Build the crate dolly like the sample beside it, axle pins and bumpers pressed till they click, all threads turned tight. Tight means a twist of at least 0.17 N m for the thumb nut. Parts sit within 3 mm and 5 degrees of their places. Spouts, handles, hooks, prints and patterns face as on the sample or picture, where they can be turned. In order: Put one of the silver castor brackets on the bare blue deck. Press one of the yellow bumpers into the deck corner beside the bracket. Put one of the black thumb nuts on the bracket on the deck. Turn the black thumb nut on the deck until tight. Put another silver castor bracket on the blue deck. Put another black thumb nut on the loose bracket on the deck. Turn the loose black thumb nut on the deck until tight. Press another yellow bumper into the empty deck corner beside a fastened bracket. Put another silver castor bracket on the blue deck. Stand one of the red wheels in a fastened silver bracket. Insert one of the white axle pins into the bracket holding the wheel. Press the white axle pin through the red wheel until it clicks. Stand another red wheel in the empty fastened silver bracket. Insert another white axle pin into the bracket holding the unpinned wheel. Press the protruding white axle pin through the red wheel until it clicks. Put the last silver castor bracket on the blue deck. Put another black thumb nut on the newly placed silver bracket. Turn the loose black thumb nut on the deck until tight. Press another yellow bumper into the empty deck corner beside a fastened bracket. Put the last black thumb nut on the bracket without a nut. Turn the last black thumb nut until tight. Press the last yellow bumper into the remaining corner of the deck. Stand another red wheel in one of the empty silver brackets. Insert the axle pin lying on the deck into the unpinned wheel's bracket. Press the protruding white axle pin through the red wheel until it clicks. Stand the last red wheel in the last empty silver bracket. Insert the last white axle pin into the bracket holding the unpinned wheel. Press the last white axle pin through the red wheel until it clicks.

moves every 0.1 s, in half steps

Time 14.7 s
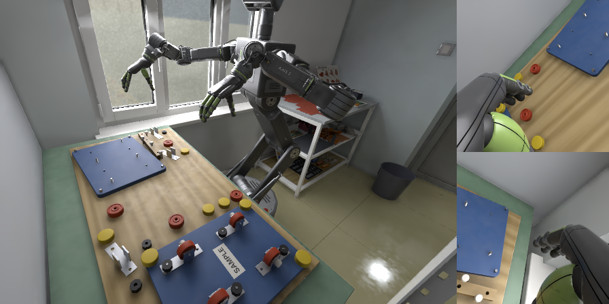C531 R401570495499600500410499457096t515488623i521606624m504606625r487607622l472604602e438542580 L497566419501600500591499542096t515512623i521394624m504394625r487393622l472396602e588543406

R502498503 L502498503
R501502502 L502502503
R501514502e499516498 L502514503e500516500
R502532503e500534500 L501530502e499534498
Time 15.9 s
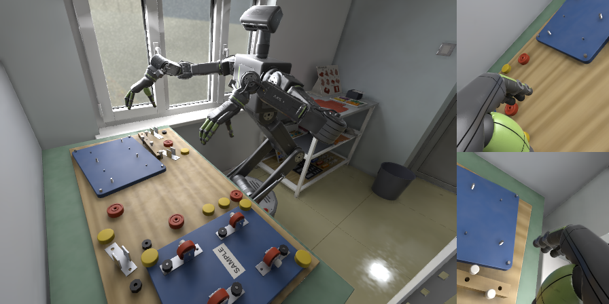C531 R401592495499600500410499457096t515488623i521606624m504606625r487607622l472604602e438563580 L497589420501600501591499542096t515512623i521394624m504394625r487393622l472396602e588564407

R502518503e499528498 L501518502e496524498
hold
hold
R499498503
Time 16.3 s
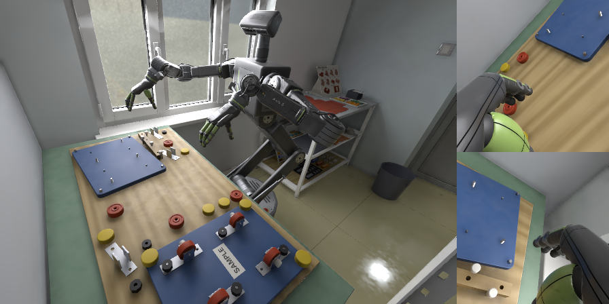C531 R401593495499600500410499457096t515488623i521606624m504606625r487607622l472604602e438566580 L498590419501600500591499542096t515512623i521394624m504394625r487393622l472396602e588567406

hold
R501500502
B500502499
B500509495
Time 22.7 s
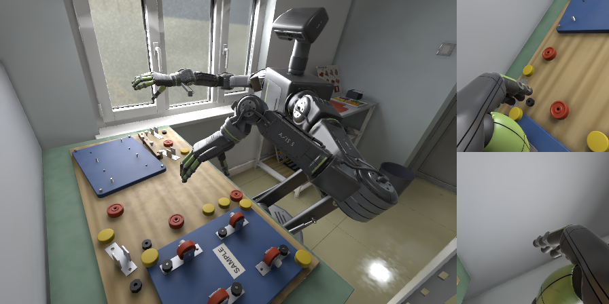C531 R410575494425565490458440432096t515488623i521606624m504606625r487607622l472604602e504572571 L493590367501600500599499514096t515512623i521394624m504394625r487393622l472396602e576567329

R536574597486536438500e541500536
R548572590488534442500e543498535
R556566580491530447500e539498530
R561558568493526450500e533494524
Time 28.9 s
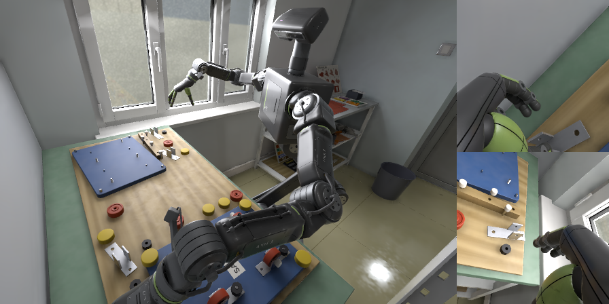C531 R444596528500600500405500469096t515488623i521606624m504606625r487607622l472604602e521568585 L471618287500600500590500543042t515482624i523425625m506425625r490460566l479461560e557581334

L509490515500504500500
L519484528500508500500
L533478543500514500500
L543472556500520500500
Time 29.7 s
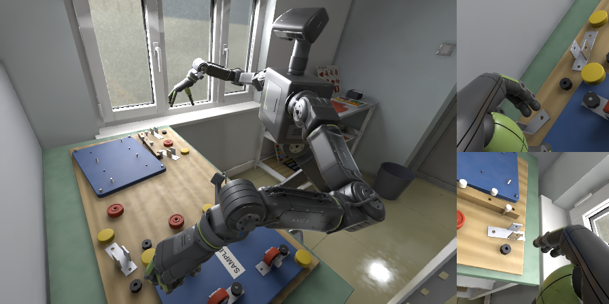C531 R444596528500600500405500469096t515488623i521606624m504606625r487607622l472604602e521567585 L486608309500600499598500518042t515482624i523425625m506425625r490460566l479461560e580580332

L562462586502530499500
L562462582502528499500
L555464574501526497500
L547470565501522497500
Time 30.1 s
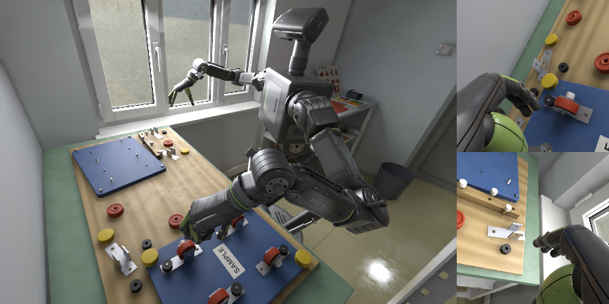C531 R444596528500600500405500469096t515488623i521606624m504606625r487607622l472604602e521568585 L499600327500600499600500498042t515482624i523425625m506425625r490460566l479461560e587587336

L535476549502516499500
L526484535502512499500
L514492519502508499500
hold
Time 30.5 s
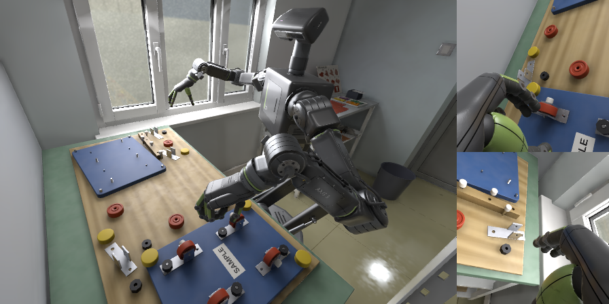C531 R444596528500600500405500469096t515488623i521606624m504606625r487607622l472604602e521568585 L504596335500600499599500488042t515482624i523425625m506425625r490460566l479461560e589589338

L500498500
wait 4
L500500500
hold
hold
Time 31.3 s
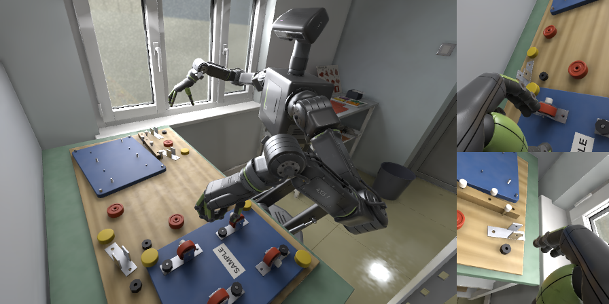C531 R444596528500600500405500469096t515488623i521606624m504606625r487607622l472604602e521568585 L504597335500600500599500488042t515482624i523425625m506425625r490460566l479461560e589589338

hold
L493504488500496500500
L486510473500492500500
L479514459500488500500
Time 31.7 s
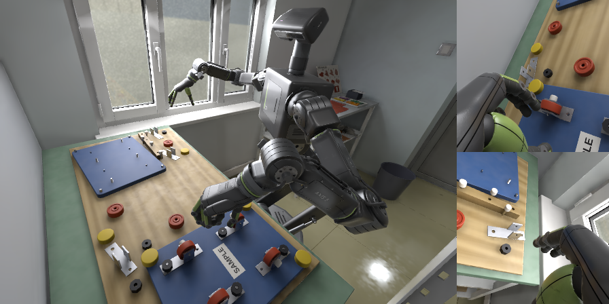C531 R444596528500600500405500469096t515488623i521606624m504606625r487607622l472604602e521568585 L502598331500600500600500492042t515482624i523425625m506425625r490460566l479461560e589589338

L472520447500484500500
L465526435500480500500
L460530426500476500500
L457532423498476501500
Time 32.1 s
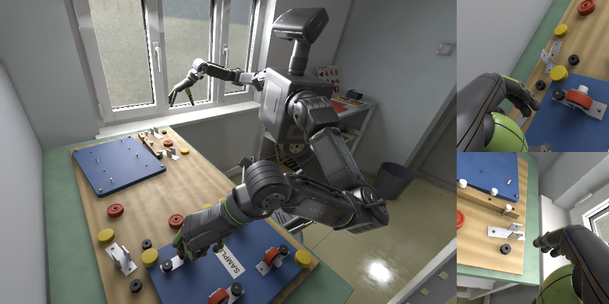C531 R444596528500600500405500469096t515488623i521606624m504606625r487607622l472604602e521568585 L494605316501600501600499507042t515482624i523425625m506425625r490460566l479461560e585585335

L457532423498476501500
L456532421498476501500
L458532420498474501500
L458530420499474503500
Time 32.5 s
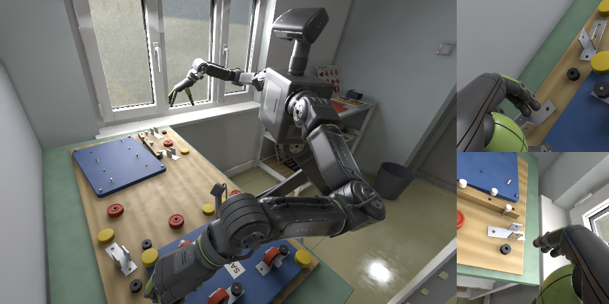C531 R444596528500600500405500469096t515488623i521606624m504606625r487607622l472604602e521568585 L485612299501600501597499526042t515482624i523425625m506425625r490460566l479461560e577578332

L459530422499476503500
L463528431498478501500
L466524444498482501500
L473516460498486501500
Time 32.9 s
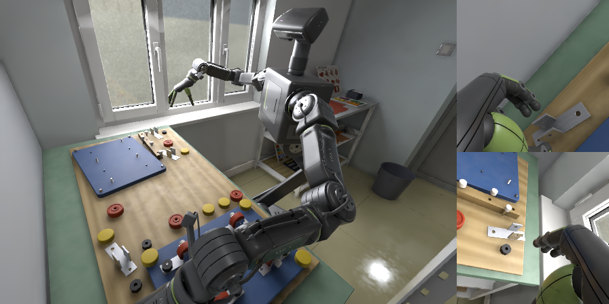C531 R444596527500600500405500469096t515488623i521606624m504606625r487607622l472604602e521568585 L477618284501600501592499540042t515482624i523425625m506425625r490460566l479461560e563580333

L481510472498490501500
L492504486
L498500497
hold
hold
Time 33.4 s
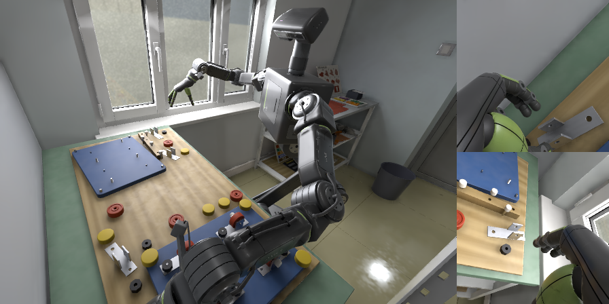C531 R444596528500600500405500469096t515488623i521606624m504606625r487607622l472604602e521568585 L475620281501600500590499543042t515482624i523425625m506425625r490460566l479461560e558581334

hold
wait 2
L504494502
hold
L501496502
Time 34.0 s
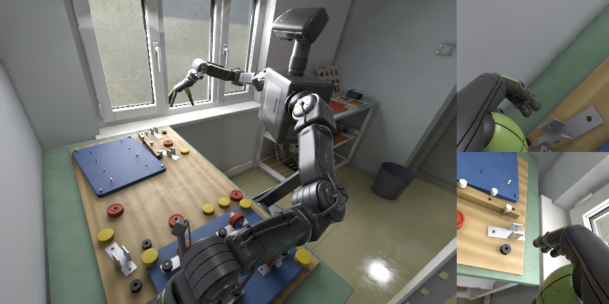C531 R444596528500600500405500469096t515488623i521606624m504606625r487607622l472604602e521568585 L475619281500600500590500543042t515482624i523425625m506425625r490460566l479461560e558581334

L501498502
hold
L501502502
L501510502
L501520502
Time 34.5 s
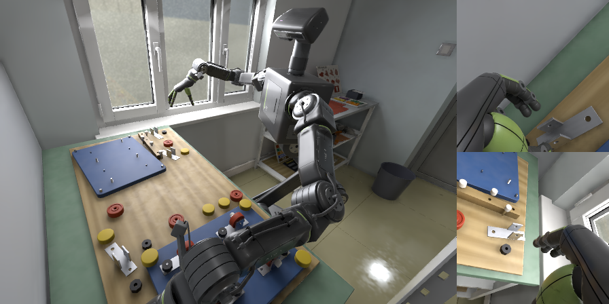C531 R444596528500600500405500469096t515488623i521606624m504606625r487607622l472604602e521568585 L475621281500600500590499543042t515482624i523425625m506425625r490460566l479461560e558581334

L501528502
L501532502
L501532502
L501526502
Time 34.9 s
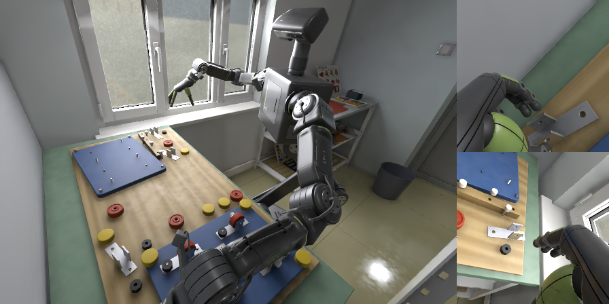C531 R444596527500600500405500469096t515488623i521606624m504606625r487607622l472604602e521568585 L475628282500600500590500543042t515482624i523425625m506425625r490460566l479461560e558584335

L502518503
L503510501
hold
hold
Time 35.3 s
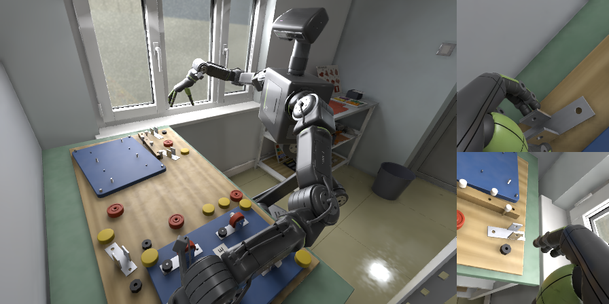C531 R444596528500600500405500469096t515488623i521606624m504606625r487607622l472604602e521568585 L475631282500600500590500543042t515482624i523425625m506425625r490460566l479461560e557585336

hold
Lt500495500i500504500m500504500
hold
Lt500495500i500504500m500504500
Lt500496500i500504500m500504500
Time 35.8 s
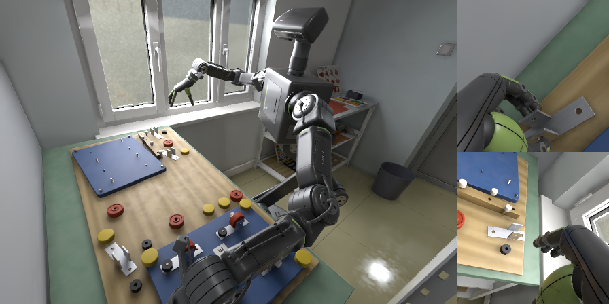C531 R444596528500600500405500469096t515488623i521606624m504606625r487607622l472604602e521568585 L475631282500600500590500543033t515477624i523429625m506429625r490460566l479461560e557585336

Lt500497500i500504500m500504500
Lt500497500i500504500m500504500
Lt500496500i500504500m500504500
Lt500501500i500502500m500499500
Lt501488497i499505499m500505498r500500499l500500499
Lt502475492i499511497m499511496r500500497l500500497
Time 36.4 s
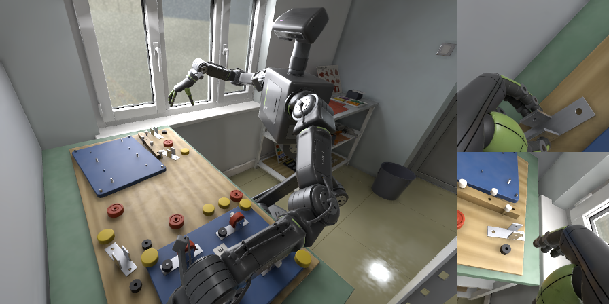C531 R444596528500600500405500469096t515488623i521606624m504606625r487607622l472604602e521568585 L475631282500600500590500543027t515475624i523433625m506432625r490460566l479461559e557585336

Lt503466486i498516494m499516493l501500497
Lt503468487r500500497
Lt503468487i498518494m500517493r500500497l501499498
Lr500500497l500500498
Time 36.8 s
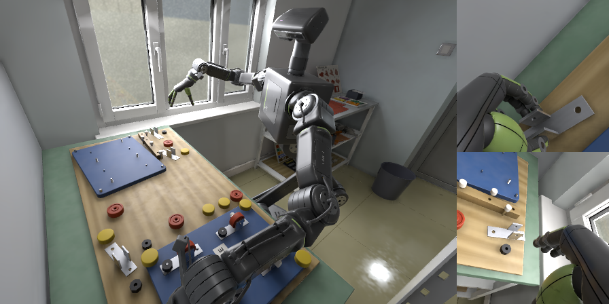C531 R444596528500600500405500469096t515488623i521606624m504606625r487607622l472604602e521568585 L475631282500600500590500543024t515472624i524434625m506433624r490460562l479461556e557585336

Lr500500497l500500498
Lm498516494r500500497l500500498
hold
L501492502t504467487i497516495r500499498l500499498
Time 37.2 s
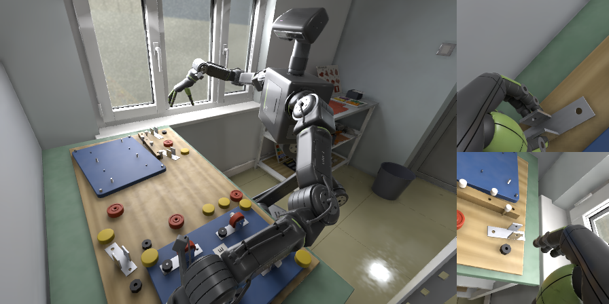C531 R444596528500600500405500469096t515488623i521606624m504606625r487607622l472604602e521568585 L475631282501600500590499543023t515472624i524434625m506434625r491460559l479460553e557585336

L501482502
L499466506
L497452511i498517494r499499499l500499499
L492444526
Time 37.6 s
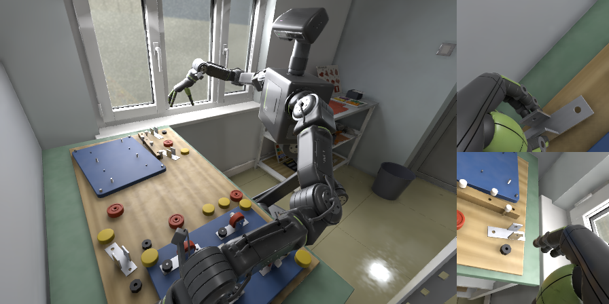C531 R444596527500600500405500469096t515488623i521606624m504606625r487607622l472604602e521568585 L475625283501600500590499543023t516472624i523434625m506434625r490459557l479459552e558583335

L485444544500498500500
L478452563500496500500r500499499
L471464579500494500500
L467476591500494500500
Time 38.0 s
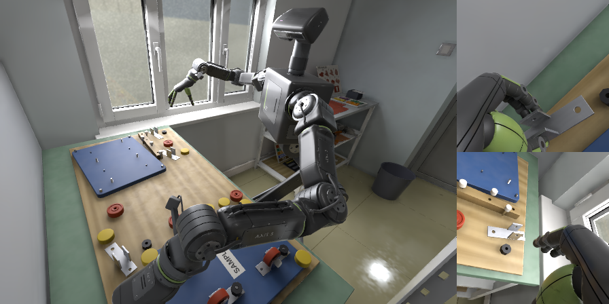C531 R444596527500600500405500469096t515488623i521606624m504606625r487607622l472604602e521568585 L470616295501600500589500545023t516472624i523434625m506434625r490458556l478459551e560582334

L465486599500494500500
L462494603502494499500
L462496606503494501500
L460496604501494502500
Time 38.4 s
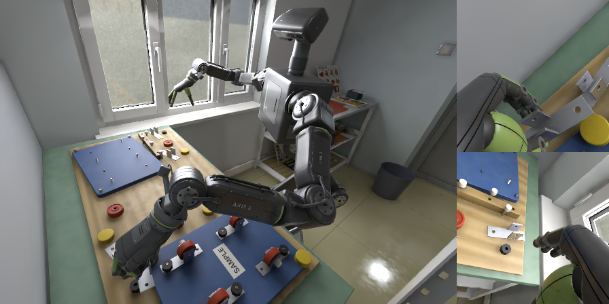C531 R444596528500600500405500469096t515488623i521606624m504606625r487607622l472604602e521568585 L463615314501600500587499549023t516472624i523434625m506434625r490458556l478459551e555587337

L462496603500494500500
L462496603500494500500
L462496603500494500500t502468487r500499499
L462496603502494499500
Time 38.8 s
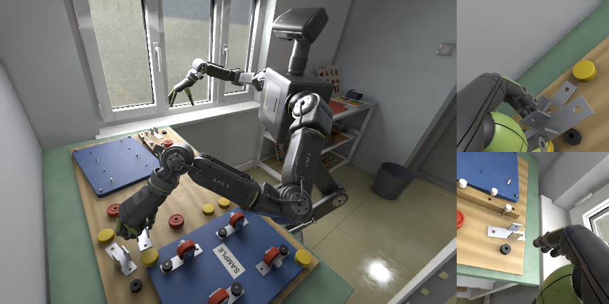C531 R444596528500600500405500469096t515488623i521606624m504606625r487607622l472604602e521568585 L454615337501600500585500553023t516472624i523434625m506434625r490458556l478459551e545592344

L462496603503494501500
L462498603501494502500
L462498603500494500500
L462496603500494500500
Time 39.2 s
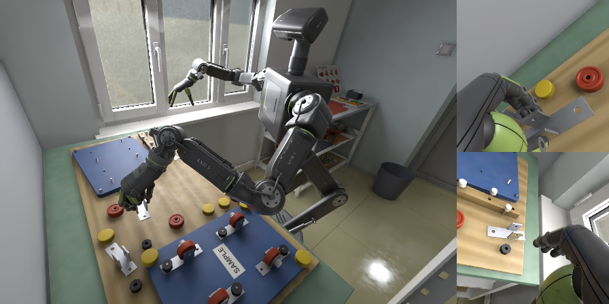C531 R444596528500600500405500469096t515488623i521606624m504606625r487607622l472604602e521567585 L444614362501600500582499557023t515472624i523434625m506434625r490457556l478459551e532596354

L462496603500494500500
L461498601500494500500
L461498601500494500500e440494567
L462498603500494500500e444488569
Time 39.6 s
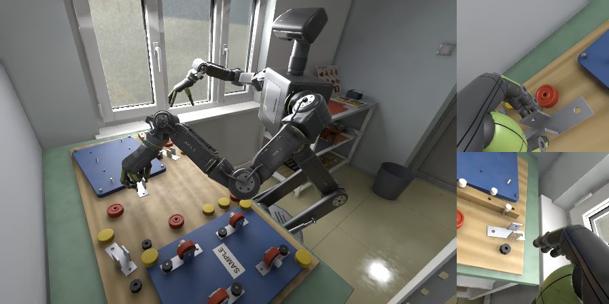C531 R444596528500600500405500469096t515488623i521606624m504606625r487607622l472604602e521568585 L435614384501600500579499561023t515472624i523434625m506434625r490457556l478459551e518597369

L464496602501492502500
L463496600501492502500
L463498600500494500500
L463498600500494500500
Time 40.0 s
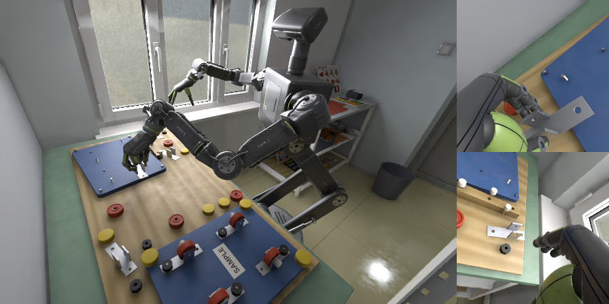C531 R444596528500600500405500469096t515488623i521606624m504606625r487607622l472604602e522567585 L427614407501600500576499566023t515472624i523434625m506434625r490457556l478459551e507593386

L463500600501494502500
L466502594501494502500e466460579
L470504582e470452563
L477504561500496500500e476450550
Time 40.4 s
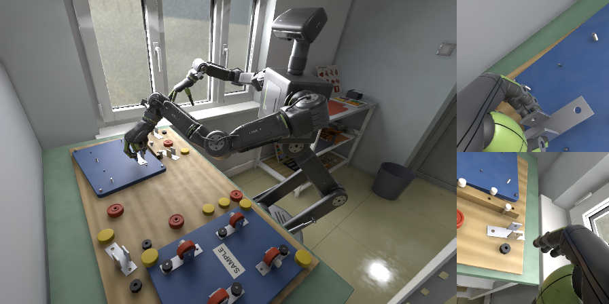C531 R444596528500600500405500469096t515488623i521606624m504606625r487607622l472604602e522567585 L420615426501600500573499569023t515472624i523434625m506434625r490457556l478459551e500585403

L483506545e485460540
L492502529501498502500e491474527
hold
L502496499
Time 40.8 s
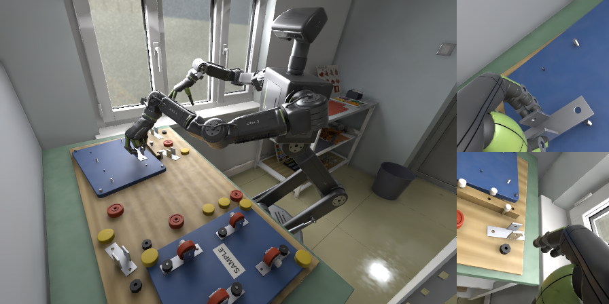C531 R443596528500600500405500469096t515488623i521606624m504606625r487607622l472604602e521567585 L416617435501600500571500570023t515472624i523434625m506434625r490457556l478459551e498579409

hold
hold
hold
hold
L502496496
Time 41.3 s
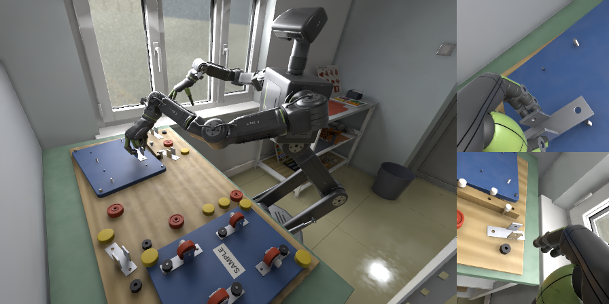C531 R444596528500600500405500469096t515488623i521606624m504606625r487607622l472604602e522567585 L416617434500600500572500570023t515472624i523434625m506434625r490457556l478459551e498579409

hold
hold
hold
L508502502502500499500
L512508504503500498500e500500496
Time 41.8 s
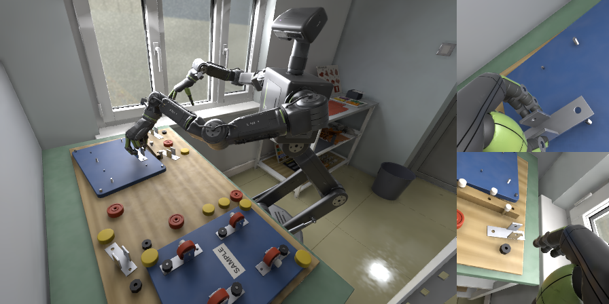C531 R444596528500600500405500469096t515488623i521606624m504606625r487607622l472604602e522567585 L417618435501600501572499570023t515472624i523434625m506434625r490457556l478459551e498580409

L509512504505500497500e499498494
L507512503e500498496
L507512503e499498498
L506508501502502499500e499496498
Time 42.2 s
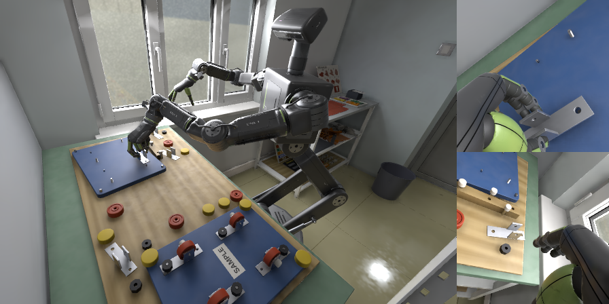C531 R444596528500600500405500469096t515488623i521606624m504606625r487607622l472604602e521568585 L418621436502600503572496570023t515472624i523434625m506434625r490457556l478459551e498580407

L503508498e499496498
L502512496e500500500
L501514497e498498501
L502514499e498498501
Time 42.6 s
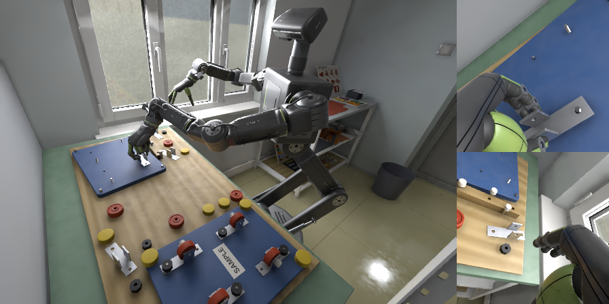C531 R444596528500600500405500469096t515488623i521606624m504606625r487607622l472604602e521567585 L418625436503600503572496569023t515472624i523434625m506434625r490457556l478459551e498580406

L502510499e500496500
L503508498e500496500
L503502498e498496501
hold
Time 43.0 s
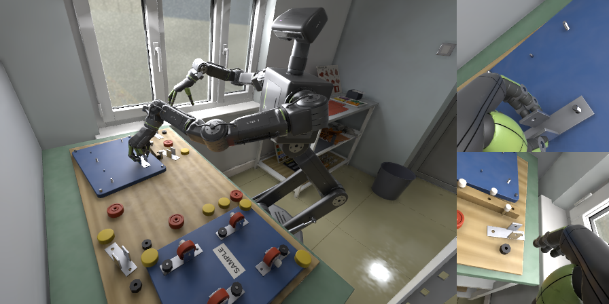C531 R444596528500600500405500469096t515488623i521606624m504606625r487607622l472604602e521567585 L418626436503600503572496569023t515472624i523434625m506434625r490457556l478459551e498579406

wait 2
L502500499t500483495i499509497m500508497
Lt500499500i500501500m500501500e500494500
Lt500502500i500498500m500498500
Lt500504500i500496500m500496500e497490499
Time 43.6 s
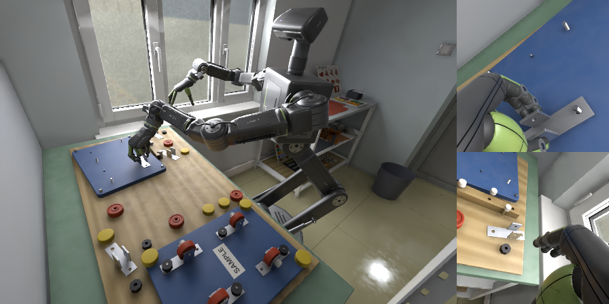C531 R444596528500600500405500469096t515488623i521606624m504606625r487607622l472604602e521567585 L418626436503600503572496569027t515474624i523433625m506433625r490457556l478459551e497578405

Lt500508500i500492500m500492500r500501502l500501502
L503496498i500492500m500492500r500503503l500501504e498490497
L503486498t500504500i500497500m500497500r500502506l500501503e498484492
L502472499r500501504l501501505e494476494
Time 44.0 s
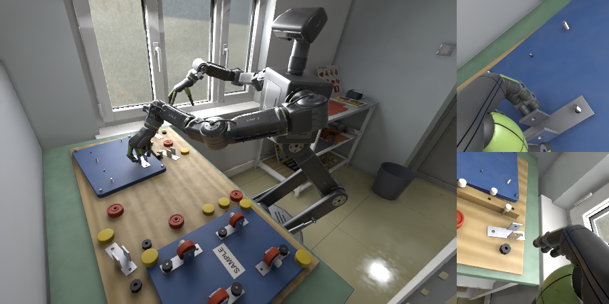C531 R444596528500600500405500469096t515488623i521606624m504606625r487607622l472604602e521567585 L418626436503600503572496569042t515481624i523425625m506425625r490460559l478460554e497576404

L507456503500504500500t500499500i501501500e493468488
L513442506500508500500t500506500i501494500m501494500r500500502l501501504e493466481
L519428512500512500500t500507500i500492500m501492500r500500502l500500502e495464477
L528418518500516500500i500494500r500500502
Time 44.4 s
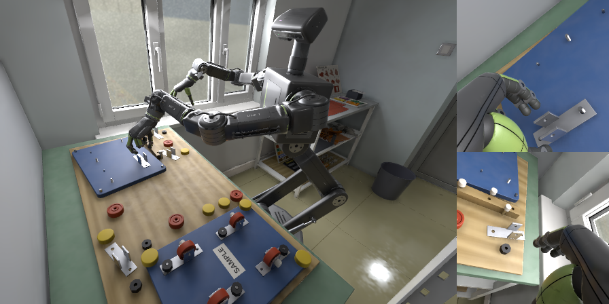C531 R444596528500600500405500469096t515488623i521606624m504606625r487607622l472604602e521567585 L420614437503600503576496565050t515485624i524421625m506421625r490460563l479461559e495569400

L536412527499520503500r500500502l500500501
L543412532499526503500r500500502
L548424536500530500500
L552440539500532500500
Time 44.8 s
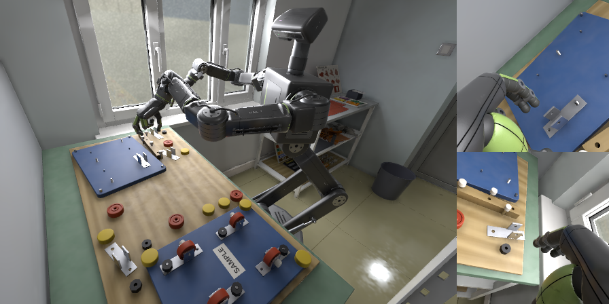C531 R444596528500600500405500469096t515488623i521606624m504606625r487607622l472604602e521567585 L429596444502600502586497550055t515488624i524418625m507418625r490460565l479461560e495563395

L554460542500534500500
L557476543498536501500
L557500543498536501500e503504489
L555522544500534500500
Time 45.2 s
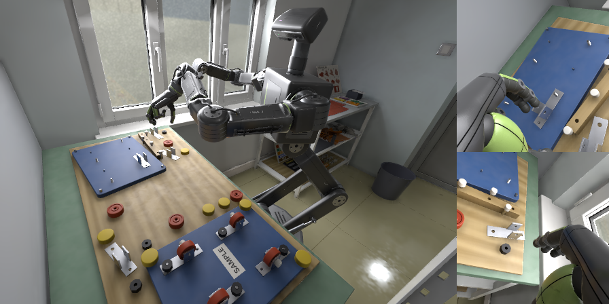C531 R444596528500600500405500469096t515488623i521606624m504606625r487607622l472604602e521567585 L440592454501600500597499526055t515488624i524418625m507418625r490460566l479461560e495562392

L551542541500532500500
L548558536500530500500
L543574532500526500500
L539586530501524502500
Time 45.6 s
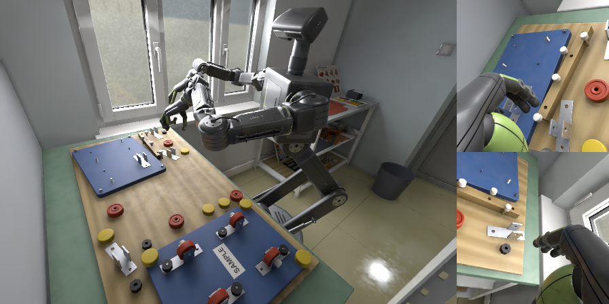C531 R444596528500600500405500469096t515488623i521606624m504606625r487607622l472604602e521567585 L450604462501600500600499503055t515488624i524418625m507418625r490460566l479461560e497571390

L535584526501520502500e512544497
L530572519500518500500
L523554514500514500500
L516538511500510500500
